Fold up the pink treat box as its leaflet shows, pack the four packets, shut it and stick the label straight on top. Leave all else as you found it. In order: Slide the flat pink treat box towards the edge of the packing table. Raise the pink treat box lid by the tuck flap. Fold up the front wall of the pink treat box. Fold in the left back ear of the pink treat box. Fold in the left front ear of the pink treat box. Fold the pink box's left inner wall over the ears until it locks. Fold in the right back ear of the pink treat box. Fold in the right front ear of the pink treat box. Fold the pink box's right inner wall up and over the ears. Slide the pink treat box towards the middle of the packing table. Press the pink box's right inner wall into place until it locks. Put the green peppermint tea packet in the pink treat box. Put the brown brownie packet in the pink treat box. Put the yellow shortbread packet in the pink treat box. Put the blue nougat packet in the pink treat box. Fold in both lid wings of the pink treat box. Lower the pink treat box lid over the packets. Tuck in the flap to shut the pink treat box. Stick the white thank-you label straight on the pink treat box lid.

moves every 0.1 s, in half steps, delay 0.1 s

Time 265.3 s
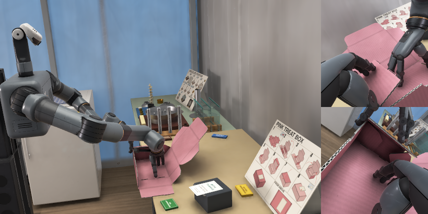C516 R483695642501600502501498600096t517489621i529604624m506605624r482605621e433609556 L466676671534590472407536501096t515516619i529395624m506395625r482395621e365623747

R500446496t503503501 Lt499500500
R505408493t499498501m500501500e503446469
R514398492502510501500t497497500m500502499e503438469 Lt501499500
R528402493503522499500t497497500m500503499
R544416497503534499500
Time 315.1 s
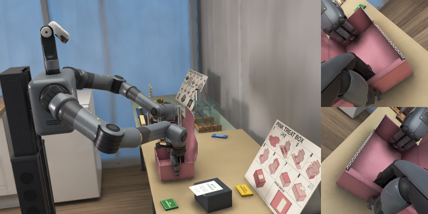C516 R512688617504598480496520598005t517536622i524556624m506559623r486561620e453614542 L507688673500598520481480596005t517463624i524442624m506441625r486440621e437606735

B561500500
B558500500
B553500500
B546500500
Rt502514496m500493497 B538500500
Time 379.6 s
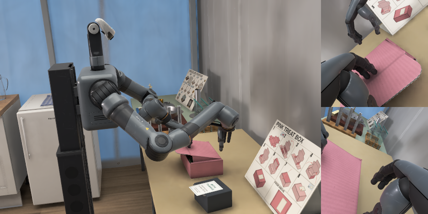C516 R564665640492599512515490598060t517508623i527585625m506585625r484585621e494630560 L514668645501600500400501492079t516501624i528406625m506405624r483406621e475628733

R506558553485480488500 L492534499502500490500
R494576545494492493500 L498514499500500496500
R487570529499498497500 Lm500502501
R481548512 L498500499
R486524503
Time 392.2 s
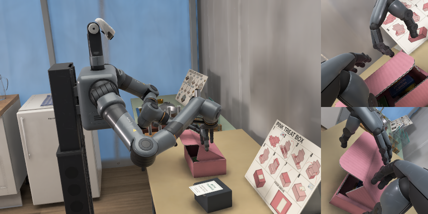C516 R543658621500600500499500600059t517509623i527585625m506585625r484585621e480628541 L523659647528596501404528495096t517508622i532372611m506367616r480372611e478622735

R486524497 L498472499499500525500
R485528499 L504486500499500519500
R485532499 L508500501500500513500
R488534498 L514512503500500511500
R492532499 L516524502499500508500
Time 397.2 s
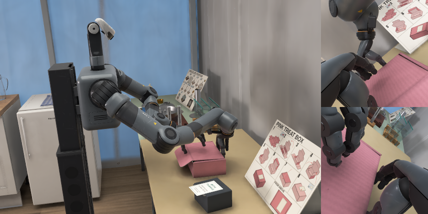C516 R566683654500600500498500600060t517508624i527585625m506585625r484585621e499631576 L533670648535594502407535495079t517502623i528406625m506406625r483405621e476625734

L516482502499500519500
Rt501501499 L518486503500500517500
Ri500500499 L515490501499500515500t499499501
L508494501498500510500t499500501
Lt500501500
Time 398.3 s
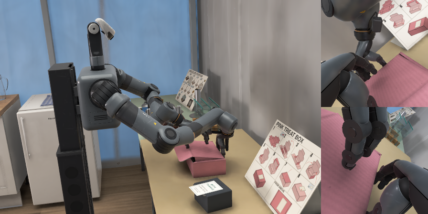C516 R566683654500600500498500600059t517509623i527585624m506585625r484585621e499631576 L535666648521598501402521495078t517500623i528406625m506406625r483405621e479621735

L428512492501500481500e486522497
R500500500 L433524492500500477500e483528494
Rt500499501 L445530492502500473500e483528489
L462532494501500475500e486524486
L478528496501500479500
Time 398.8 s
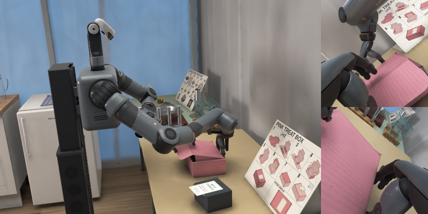C516 R566683654500600500498500600060t517508624i527585624m506585625r484585621e499631576 L518670646542591502409542495078t517500623i528406625m506406625r483405621e474628734

L490516498500500487500
L496506500
Rt500501499 Li500501500
hold
Li500502501m500492500r499493500
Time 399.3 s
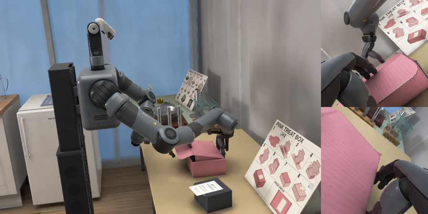C516 R566683654500600500498500600060t517509624i527585624m506585625r484585621e499631576 L517673646549587502413549495079t517500623i528405625m506405625r483405621e473630733

Li501487496m500486498r499487497
Li501487496m500486498r499487497
Li501487496m500486497r499487496
Li501489496m500489497r499491497
Lm500491498r499493498
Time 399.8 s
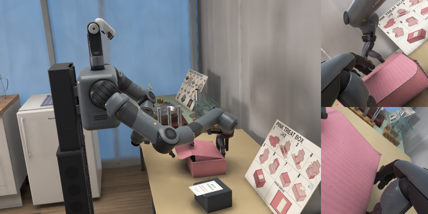C516 R566683654500600500498500600060t517509623i527585624m506585625r484585621e499631576 L517673646549587502413549496096t517500623i530389620m506385622r481387617e473630733

Li501494498m500494499r500495499
Lm500496499r500496499
Li500497499m500496499r500496499
Li500496498m500496499r500496499
Lr500496499
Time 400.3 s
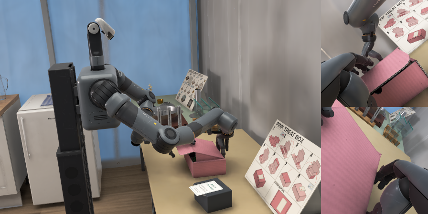C516 R566683654500600500498500600060t517509623i527585624m506585625r484585621e499631576 L517673646549587502413549495096t517501623i530382617m506377620r481380615e473630733

Li500497499m500497500
Li500498499
L501498498501500503500
L504490500501500509500
L509482503499500515500
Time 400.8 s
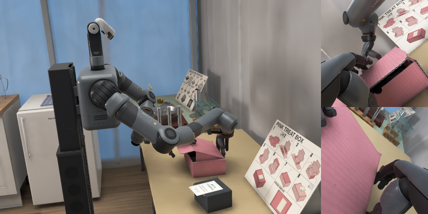C516 R566683654500600500498500600060t517509623i527585624m506585625r484585621e499631576 L517672646546589503411546496096t517501623i531378615m506373620r480377614e474629733

L515480506499500519500
L518482504499500519500
L520490503498500516500
L523498502498500510500
L523506502e508492501
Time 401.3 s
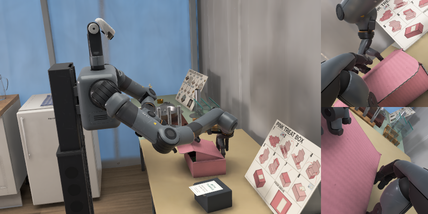C516 R566683654500600500498500600060t517509623i527585624m506585625r484585621e499631576 L521669647532595501406532495096t517501623i531378615m506373620r480377614e474627735

L520510503e507494498
L520510503501500496500e504496500
Rt500500501 L522508504500500494500
L522506504500500494500
L520504503
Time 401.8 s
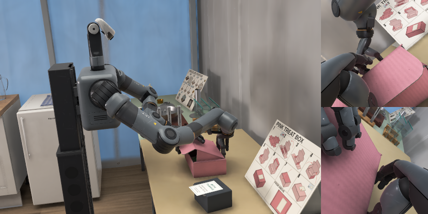C516 R566683654500600500498500600060t516509624i527585624m506585625r484585621e499631576 L526671647534594502406534496096t517503623i531378615m506373620r480377614e476625735

Rt501500500 L515502501
L507502503501498498500
Rt502500500i500499501
hold
L504500501
L512500502
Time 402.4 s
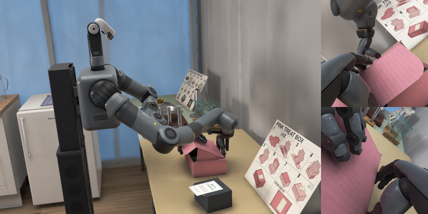C516 R566683654500600500498500600060t516508624i527586625m506585625r484585621e499631576 L529672648535594502407535495096t517504623i531378615m506373620r480377614e476625735

Rt502500500 L520500503499500497500
Ri500498499 L526498503
L528498504501500496500
L528498504501500496500e509488499
L528498504
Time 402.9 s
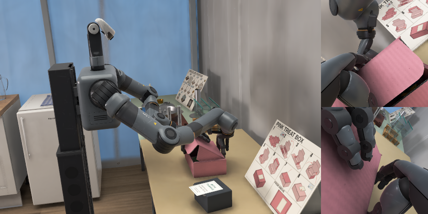C516 R566683654500600500498500600060t516508624i527584625m506585625r484585621e499631576 L533671648537593502407537495096t517504623i531378615m506373620r480377614e477625735

Rt502501500 L526500503499500497500
L525500503500500496500
L516500502
hold
hold
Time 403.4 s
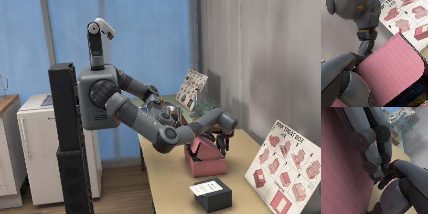C516 R566683654500600500498500600059t517509624i527584624m506585625r484585621e499631576 L540671649539592502408539495096t517504623i531378615m506373620r480377614e478623734

hold
Rt502500500i500500501 L501500498t500500501i497526510m500525505r502522507
L501500496501498503500m500531505r503527507
L501500498500498504500i498520506r502522504
L503498499499500504500t500498501i500504501m500511500r501506500
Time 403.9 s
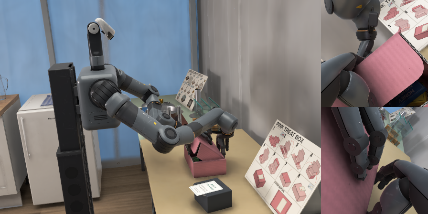C516 R566683654500600500498500600060t517508624i527585625m506585625r484585621e499631576 L540671649538593503408538495091t516507623i529398624m506399625r483400621e478623734

L500500500500500506500t500485503i499508502m500499501r500502500
Rt501500500 L498500499499500508500t501471503i499515503m500501501r500503500
Ri500501499 L498502499499500508500t501463500i498522503m500507501r500506501
L498504499500500511500t501472498i498523502m500510500r501508501
Rt499500500 L498506499501500513500t501481497i498523501m500510500r500507501
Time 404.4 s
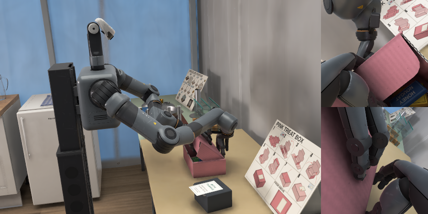C516 R566683654500600500498500600060t518508624i527585625m506585625r484585621e499631576 L540670648534594502406534494064t517483626i528403625m506402625r483406621e479623734

L496510500500500517500t501480493i498530497m500518498r500503500
L497512501501500515500t500492497i498522498m500513499r500501499
L497512501501500513500t499500499i499515498m500506499e506492500
L496516500501500515500t499507501i499512499m500503500r500501500
L494518500499500515500t499507501i500509500m500501500
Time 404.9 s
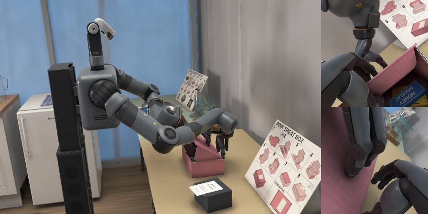C516 R566683654500600500498500600060t517508624i527585624m506585625r484585621e499631576 L540670648527596501404527494045t517475623i527414625m506413624r484411621e480621734

Lt499504501
Lt499502500i500509500m500501501
L497516501
Lt500500499i499509500
Lt500499500m500503500
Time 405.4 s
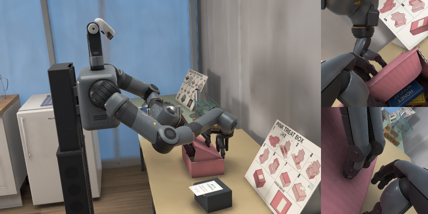C516 R566683654500600500498500600060t517508624i527585624m506585625r484585621e499631576 L539671648524597501403524494058t516486623i527412625m506411625r484412621e480621734

hold
Li499508500
Lt501497500
hold
L499512502
L497508501502500505500
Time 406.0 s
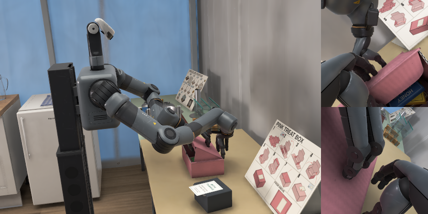C516 R566683654500600500498500600060t517508624i527585624m506585625r484585621e499631576 L539671648524597501403524494061t516489623i527412624m506410625r484412621e480621734

L495502502504500501500
L489498502503500497500
L481494499502500494500
L478494496500500494500
L482498497m500502500
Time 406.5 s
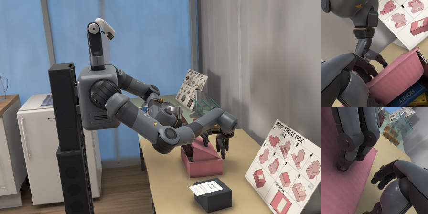C516 R566683654500600500498500600060t517508624i527585624m506585625r484585621e499631576 L537670648528596503404528494058t517489624i527415625m506413625r484412621e479622734

L486504497501500503500t500497500m500501500
L492506499500500506500
L492508499500500511500
L494510500499500515500
L494510500500500517500
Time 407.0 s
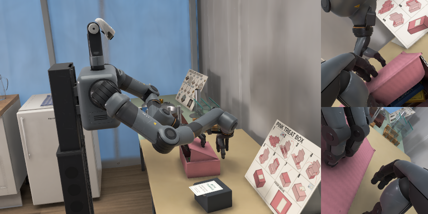C516 R566683654500600500498500600060t517508624i527585624m506585625r484585621e499631576 L533671648524597503403524494058t516489624i527415625m506413625r484412621e478623734

L494512500499500519500e507494498
L496512500500500522500
L497514501500500523500
hold
hold
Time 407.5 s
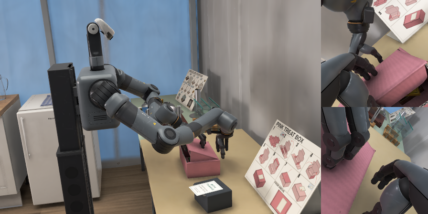C516 R565683654500600500498500600060t517508624i527585624m506585625r484585621e499631575 L532671648512599502401512494066t517493623i527411624m506409624r484412621e480622734

R501500498
R500484487 L497514501502500507500
R499466474 L496514500502500501500
R492448459500502500500 L496514500503500499500
R480440444 L496514500502500501500
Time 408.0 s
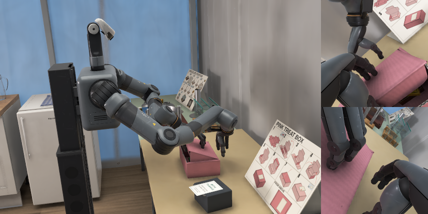C516 R565677650500600500498500600060t517508624i527585624m506585625r484585621e499631572 L532671648515599503401516494066t516492623i527411624m506409624r484412621e480622734

R466444432 L493516502501500498500
R454454427 L493518502501500496500
R448460427 L494518500501500496500
R445462430 L494518500501500496500
R440470437 L496518500501500496500
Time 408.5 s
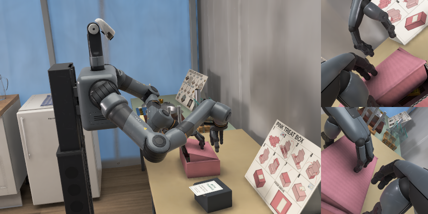C516 R554664631501600500499500600060t517508624i527585624m506585625r484585621e490630554 L531673648523597504403523494066t516492623i527411624m506408625r484412621e478624733

R432482447 L496518500501502496500
R427496462 L496516500501500496500
R426508476 L496516500501500498500
R441516487
R460522492 L497512501501500503500
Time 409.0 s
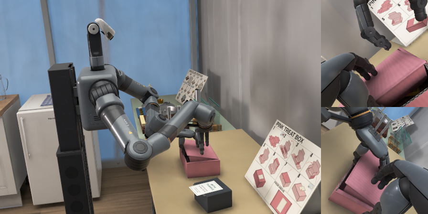C516 R536661620501600500499500600060t517508624i527585624m506585625r484585621e475629538 L531675648530595504405530494066t516492623i527411624m506408625r484412621e477626733

R479526494
R488528498
R496518499
hold
hold
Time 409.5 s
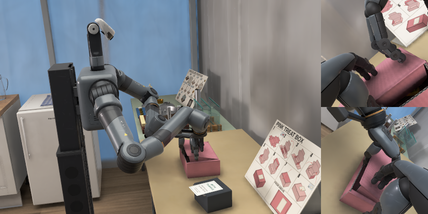C516 R531667619500600500499500600060t517508624i527585624m506585625r484585621e469630536 L531675647531595505405531494065t516491624i527411624m506408625r484412621e477626733

R497504501 L497504503499504504500
R493510502500502500500 L493498506496506505500e499486515
R493508502 L488486504497504507500
R496504500 L485472501499500508500
L484460498501500509500
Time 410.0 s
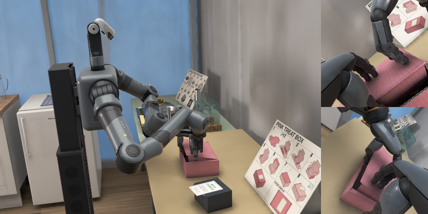C516 R530668619501600500500500600060t517508624i527585624m506585625r484585621e467631535 L529673648529596502404529496059t517490624i527417625m506413625r484412621e477624735

R498506499i500500501 L482456497501500509500t500503500i500495500m500499500r500502500
R496510499 L484458498500500511500t500511500i501489500m500494500r500496500
R496514499 L487462500500500513500t500513500i501488500m500492500r499494500e510484502
R496518500i500499500 L492470499500500513500t500508500
R497522501 L496478499500500511500
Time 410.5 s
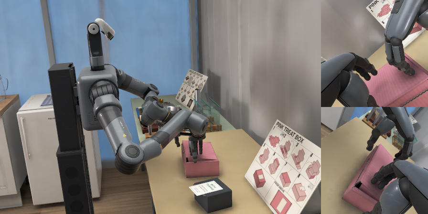C516 R529671619500600500500500600060t517508624i527585625m506585625r484585621e466631535 L524662647518598502402518496077t516500624i528407625m506407625r483407621e479621736

R498522499i500499500
R498522499
R500518500
R500514500 L500500500
R500510500
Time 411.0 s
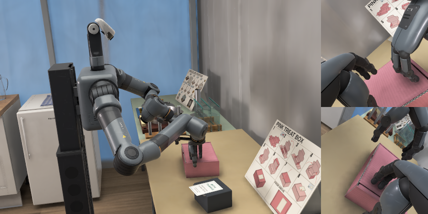C516 R529675619500600500500500600060t517508624i527585625m506585624r484585621e465632536 L524661647516599502401516496078t516501624i528406625m506406625r483406621e479620736

Ri500499499
hold
R501502498
R501496498i500501500
R500486500
R500470500
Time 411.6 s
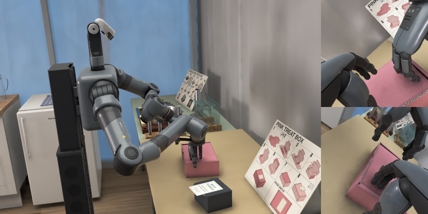C516 R529675619500600500500500600060t517508624i527584624m506586624r484585621e465632536 L524661647516599502401516496078t516501624i528406625m506406625r483406621e479620736

R500458500
R499456502
R499460502
R500476500
hold
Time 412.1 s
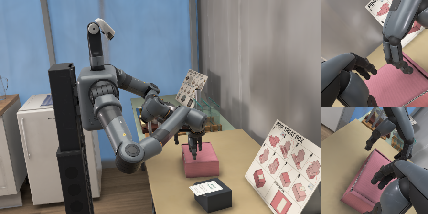C516 R529665619501600500500500600060t517508624i527585624m506586624r484585621e467630535 L524661647516599502401516496078t516501624i528406625m506406625r483406621e479620736

hold
hold
B496500496
B484500483
B468501464
L491496495 B456502449
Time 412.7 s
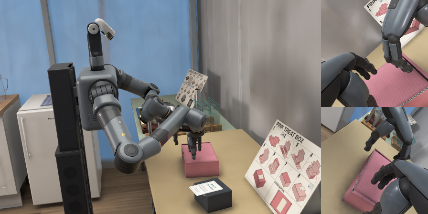C516 R527665617500600500502500600060t517508624i527585624m506586624r484585621e463629533 L522661646515599502401515497078t516501624i528406625m506406625r483406621e478620734

B451503445
R493496497 B455502451
B465501464
B481501482
hold
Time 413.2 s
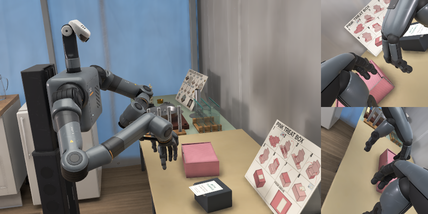C516 R495664595501600500520499598060t517508624i527585624m506586624r484585621e420629525 L496660624516599499403516516078t516501624i528406625m506406625r483406621e471620720

R510504502 L507504503
hold
L498498499
hold
hold
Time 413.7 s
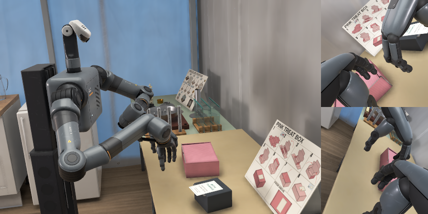C516 R495665595500600500521500598060t517508624i527585624m506586624r484585621e418630525 L496661624516599499403516516078t516501624i528406625m506406625r483406621e470620719

hold
R503498499t500501500i500499500r500499500 L502498501
R501484498498498495500t500506500i499493500m500494500r501494500 L500476504
R501468498494494487500t500512500i499488500m500488500r501488500 L500454511
R502466494489486479500t500512500i499489500m500488500r501489500 L509446527502506501500
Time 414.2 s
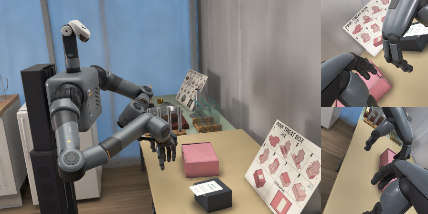C516 R496663594503600499519500598053t517512624i527580624m506582625r484581621e418628524 L496657624516599499403516516078t516501624i528406625m506406625r483406621e471619720

R508470490483482472500t500507500i500497500m500499500r500495500 L524454543503516503500
R514476484478478468500t500499500i500499500m500499500 L542480558504526506500e476446583
R518482479473474464500t500498500r500499500 L556506572505532508500e461440594
R522490476470472465500t501510498i499494499m500495499 L564520580505536510500e451438591
R522498474471472468500t500502500i500499500m500498500 L565522582507540511500
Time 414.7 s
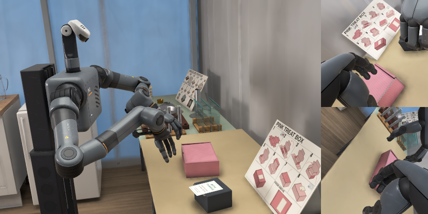C516 R499656590530594486504514599039t517519624i526573624m506575625r485573621e418624521 L504651637511599500406511534078t516501624i528406625m506406625r483406621e466608736

R521502472471470468500t500505499i500498500m500498500 L567522585507540509500
R520508469471468470500t499497501i500502501 L567522583505540508500
R521510467470468472500 L567520583505540510500
R521512467469468474500 L567520583507540511500
R520512469471466474500 L568520581507538509500
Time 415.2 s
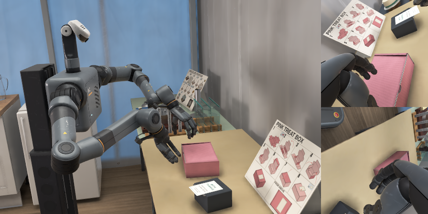C516 R507656582561575476484542589033t517522624i526572625m506572624r485572621e416618518 L522657659502600503425500566078t516501624i528406625m506406625r483406621e456592750

R521514467470464476500 L564520580505538508500
R519514467468464477500 L551516564504532508500
R518514464470464478500 L536512546504524506500
R516516463470464478500 L519506524503514503500
R514516463470464478500
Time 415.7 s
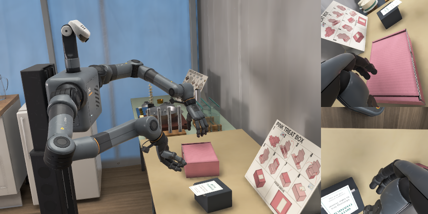C516 R513659573583552483470569566034t517521624i526572625m506572624r485572621e412612514 L537661678496600507449492586078t516501624i528406625m506406625r483406621e459587748

R513518460469462480500
R512520457468462484500
R507522458467462486500
R501522458467462486500
R491526456468462488500
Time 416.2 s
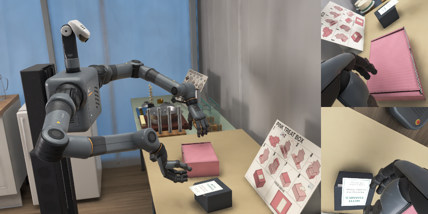C516 R517664563594534503467589530034t517521624i526572625m506572624r485572621e408604511 L537662679496600508451491587078t516501624i528406625m506406625r483406621e460588748

R484530458469460491500
R481538465472462494500
R484544475475466497500
R498542489485478499500
R511536500494490500500e507534505
